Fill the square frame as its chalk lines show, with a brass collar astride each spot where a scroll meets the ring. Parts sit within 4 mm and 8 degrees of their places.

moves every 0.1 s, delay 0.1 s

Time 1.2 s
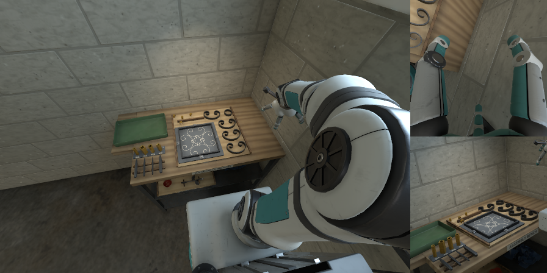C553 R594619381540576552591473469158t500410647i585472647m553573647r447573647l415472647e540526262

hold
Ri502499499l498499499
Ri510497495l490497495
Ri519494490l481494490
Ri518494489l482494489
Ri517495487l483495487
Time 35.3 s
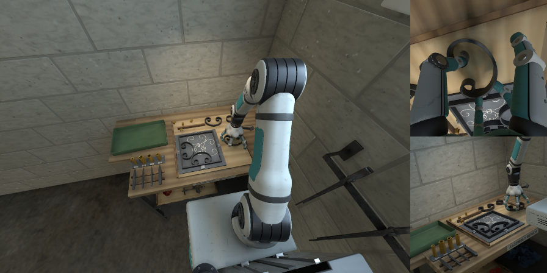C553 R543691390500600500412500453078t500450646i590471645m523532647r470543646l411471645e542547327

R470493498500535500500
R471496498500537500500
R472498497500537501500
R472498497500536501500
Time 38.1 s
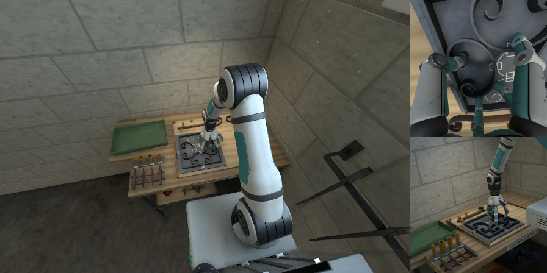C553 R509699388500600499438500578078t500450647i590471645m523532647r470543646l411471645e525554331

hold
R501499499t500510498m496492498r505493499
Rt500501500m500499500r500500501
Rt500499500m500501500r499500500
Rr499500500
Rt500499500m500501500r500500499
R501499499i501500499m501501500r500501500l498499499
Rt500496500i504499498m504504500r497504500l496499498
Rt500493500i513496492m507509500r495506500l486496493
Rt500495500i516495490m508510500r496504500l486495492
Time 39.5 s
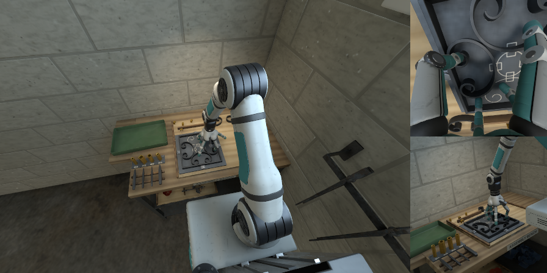C553 R509698388500600499438500578099t500443647i607465634m532545647r465549647l391464632e525553330

R501483500t500492500i504499497m506508500r495506500
R501483504500508500500t500492500i503499498m505507499r496506500l499500499
R502483510500517500500r498503500l499500499
R502486519500526500500
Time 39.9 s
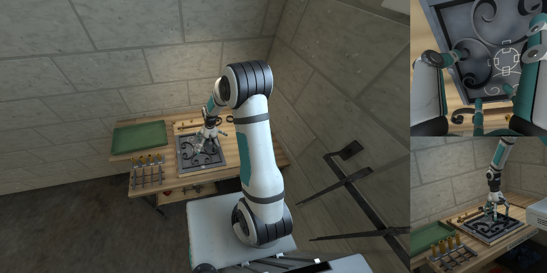C553 R509691390500600500444500583116t500434647i613464629m538553647r461554647l388463630e526550327

R502490527500533500500m501501500
R502495529499537500500
R502496528499538501500
R502498526500538500500
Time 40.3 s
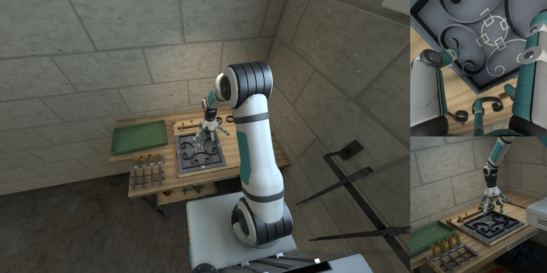C553 R509688401499600499490501600118t500433647i613464629m539554647r461554647l387463629e527554332

R502498526500538500500
R502499525500538500500
R503499525500538500500
R502499525499538500500
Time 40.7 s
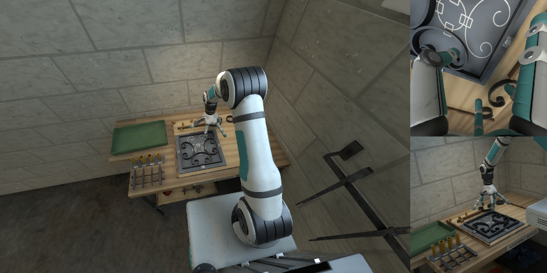C553 R509688412499600498545502589118t500433647i613464629m539554647r461554647l387463629e527560337

R502499525499538500500
R502499525500538499500
R502499525500538499500
R502499526500538500500
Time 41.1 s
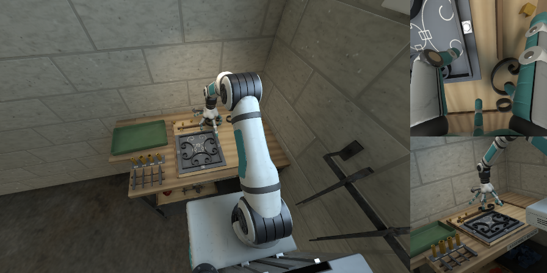C553 R510688423499600498586502551118t500433647i613464629m539554647r461554647l387463629e528568343

R502501527499538500500
R502503528499537499500
R502505528500535499500
R502509522500527500500
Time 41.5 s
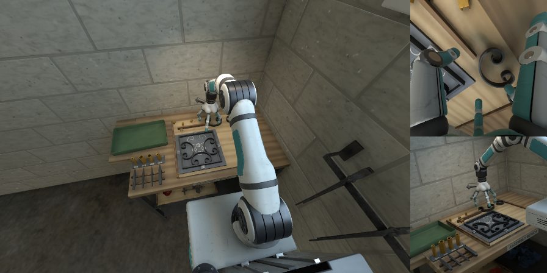C553 R510689435498600497600501498118t500433647i613464629m539554647r461554647l387463629e528580349

R501512513500519500500
R501509505500510500500
R501503501501503500500
R501499499
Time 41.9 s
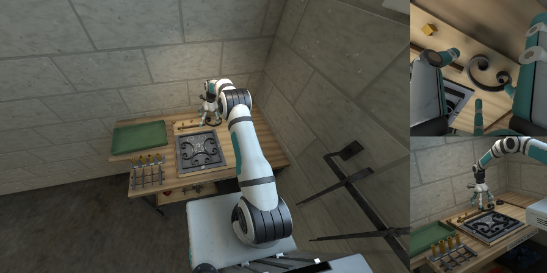C553 R511693440498600497597501474118t500433647i613464629m539554647r461554647l387463629e528586351

hold
hold
hold
R500502500500501500500
R500506500500502500500
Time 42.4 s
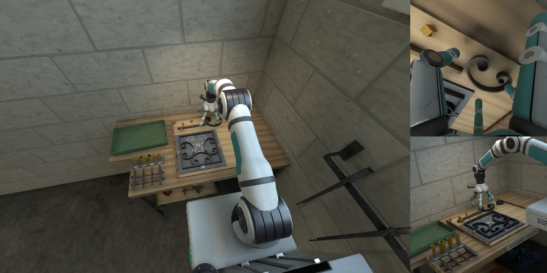C553 R511693440498600497597501474118t500433647i613464629m539554647r461554647l387463629e528586351

R500511500500502500500
R501513499
R501515499
R501513499
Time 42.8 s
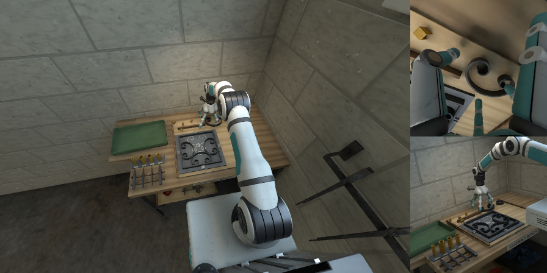C553 R510697441498600497596501472118t500433647i613464629m539554647r461554647l387463629e528589352

R501508499
R501502499
hold
Rt500502500m499499500r501499500
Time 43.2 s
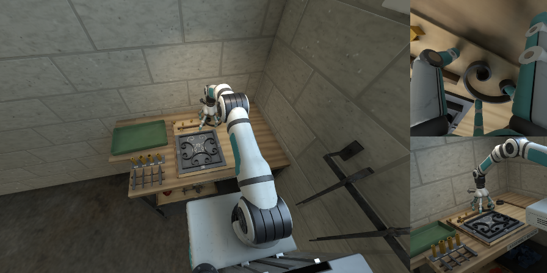C553 R510701441498600497596501472118t500433647i613464629m539554647r461554647l387463629e528591353

Rt500505500m497496500r503496500
hold
Rm497496500r503496500
Rm500499500r500500499
Rt500501500r500501500
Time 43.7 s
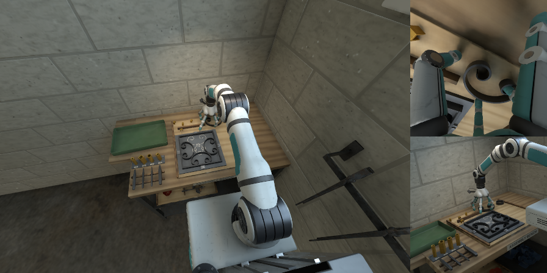C553 R510701441498600497596501472109t500438647i613464629m537551647r463551647l387463629e528591353

Rt500502500m501501500r499501500
Rt500503500
Rt500504500
Rt500504500
Rt500504500
Rt500504500
Rt500505500
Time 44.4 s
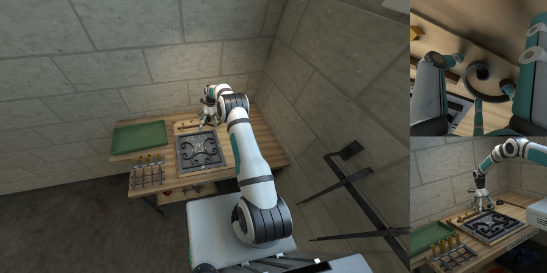C553 R510701441498600497596501472107t500444647i613464629m538552647r462552647l387463629e528591353

Rt500505500
Rt500505500
Rt500505500
Rt500505500
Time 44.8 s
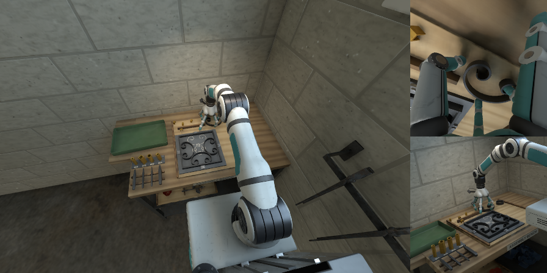C553 R510701441498600497596501472103t500450647i613464629m538552647r462552647l387463629e528591353

Rt500505500
Rt500506500
Rt500506500
Rt500506500
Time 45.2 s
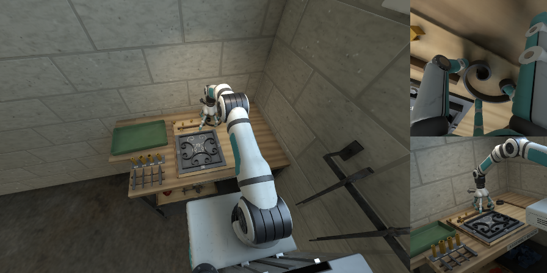C553 R510701441498600497596501472097t500458647i613464629m538552647r462552647l387463629e528591353

Rt500503500
Rt500505498m497496500r503496500l501500501
Rt500511496i497501503m493490500r507490500l503501503
Rt500517493i494502506m489485499r511485499l506502505
Ri492502506m490485499r510487499l506502505
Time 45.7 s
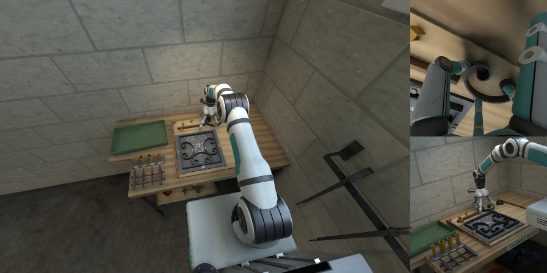C553 R510701441498600497596501472093t500461646i612464630m537551647r463550647l388464630e528591353

Rt500518493i493502506m489484498r510487498l506502505
Rt500517494i494502505l506502505
Ri494502504l506502504
Ri496501503m488484498r511490499l506502504
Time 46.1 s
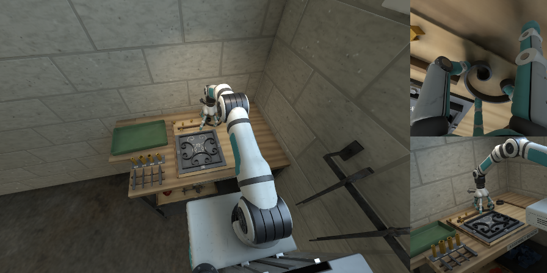C553 R510702441498600497596501472090t500463646i603467638m538550646r464545646l397466637e528591353

Ri497501502m486483498r511494499l506502504
Ri497501502l507502504
Ri499501501r511494499l507502504
Ri499501501l507502504
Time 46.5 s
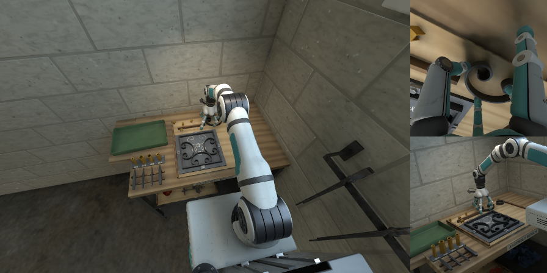C553 R510702441498600497596501472089t500463646i598468641m538550646r465545646l404469642e528591353

hold
Ri501499499r512494499l504502502
hold
hold
hold
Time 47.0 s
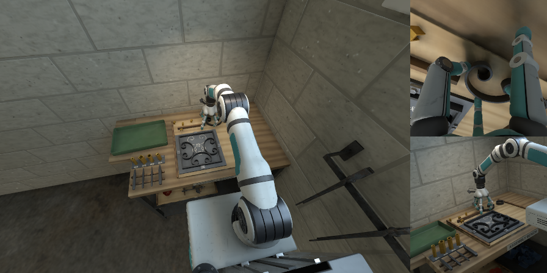C553 R510701441498600497596501472089t500463646i597468642m539550646r465546646l411471645e528591353

R501498499r512495499
hold
hold
R502493499
R502487499
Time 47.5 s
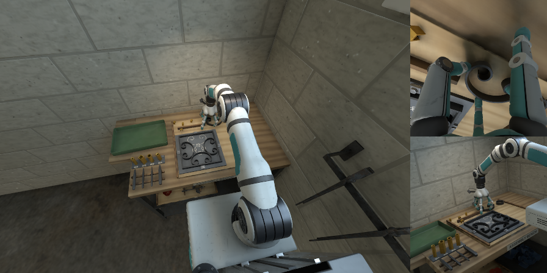C553 R510701440498600497596501472089t500464646i597468642m540551646r466547646l411471645e528591353

R501481499
R500479497t500514495m483483498r512494499
R495477491500499500500
R490479482500498500500
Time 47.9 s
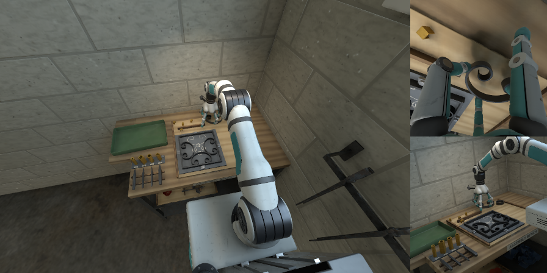C553 R510694440498600498596501472090t500464646i597468642m540551647r466547647l411471645e528587351

R482483471500497500500
R476489461500497499500m482483497
R472494456500496499500
R471497455500495500500
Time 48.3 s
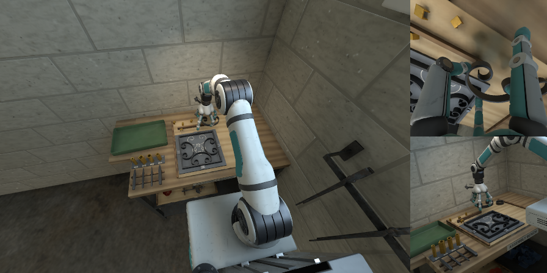C553 R500688425498600498597501477090t500464646i597468642m539551647r467547647l411471645e523570343

R472499455499495500500
R472499455499495500500t501513495m481482497r512494498
R473499457500496500500
R475500460500496500500
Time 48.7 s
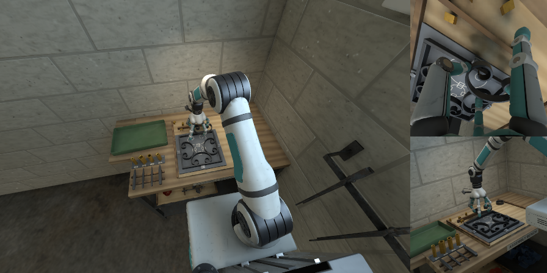C553 R487689406499600498599501484089t500464646i597468642m539551647r467547647l411471645e517560334

R482505470
R490509482499499500500
R497507493
Rt501512496m481483497
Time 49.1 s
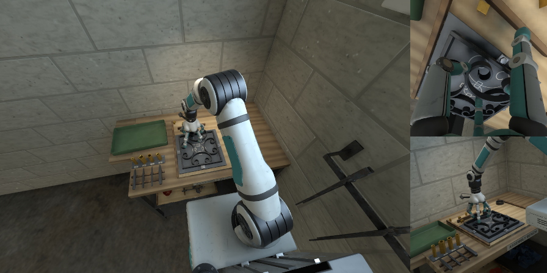C553 R482692397499600497599501487090t500464646i597468642m539551647r467547646l411471645e514559332

R501498499
hold
Rt501512496m480483497r512495499
R499501499501503499500
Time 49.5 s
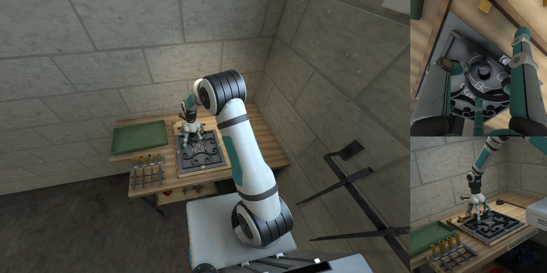C553 R482692397499600497599501487090t500464646i597468642m539551647r467547646l411471645e514559332

R497503499501506498500
R498504499501505498500
R500504499
R502506499
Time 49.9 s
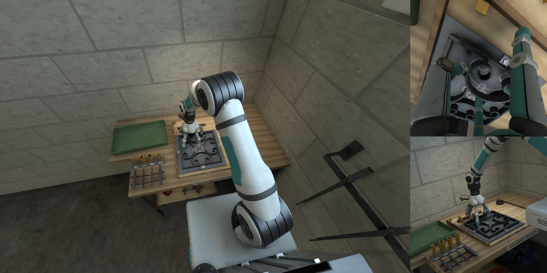C553 R481694397500600498598499481090t500464646i597468642m539551647r466547647l411471645e513560332

R502507499
R501506499
R501505499
R501504499
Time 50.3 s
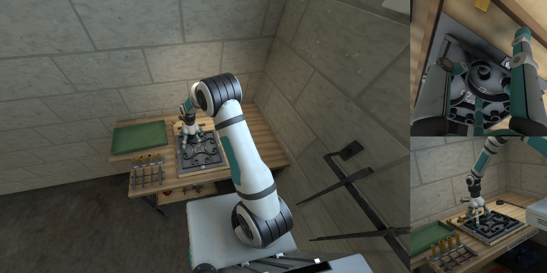C553 R481697397501600498598499481090t500464646i597468642m539551647r466547647l411471645e512562333

R501503499
Rt501512496m480483497r513495498
hold
hold
R501498500
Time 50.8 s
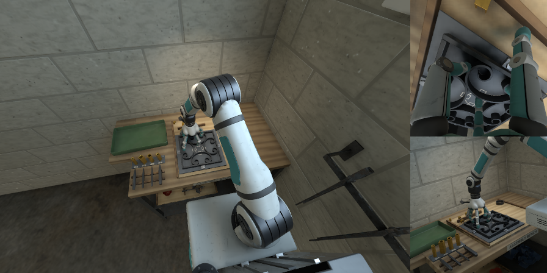C553 R481699397500600498598499481090t500464646i597468642m539551647r466547646l411471645e511563334

hold
R501498500500501500500
R501499500t501509497i502500499m486487498r510496499
Rt500503499i501500500m495496500r503499500
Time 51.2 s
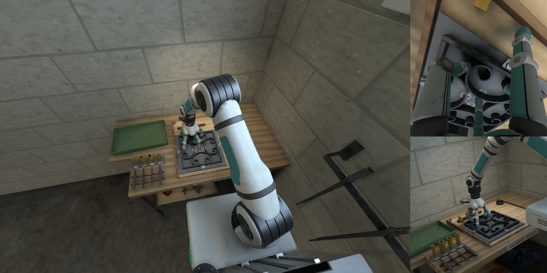C553 R481699397500600498598499480090t500464646i598468642m539551647r466547646l411471645e511563334

Rt500499500m500501500r500501500
hold
Rt500499500i499500500m500500501r500501500
Rt500499500i499500501m500500501r500501500
Rt500497500i499500501m501501500r499502500l498499499
R501498499r499502500
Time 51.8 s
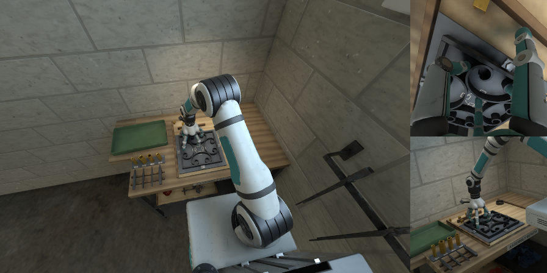C553 R481699397500600498598499480094t500462646i597468642m541554647r465548646l411471645e511563334

R501494499i501500499
R501490499t500501501i516495487m498500500r501498500l477492484
R501486499t500505501i516495487m496497500r503495500
R503483500500499501500t500508500m495494500r505492500
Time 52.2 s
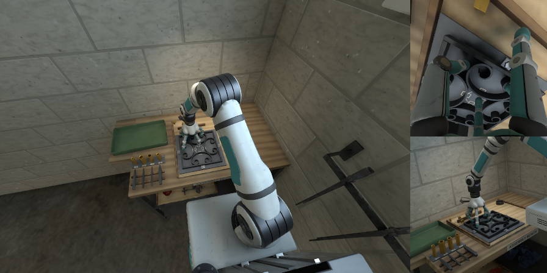C553 R481696397501600498598499480096t500460647i603466638m540554647r465549646l398467638e512561333

R509481504500497501500t500510500m494492500r506491500
R517481510500496500500t500510500m493491500r507491500
R523486516500494500500t500511500m493491500r507491500
R527491519500493500500t500511500m493491500r507490500
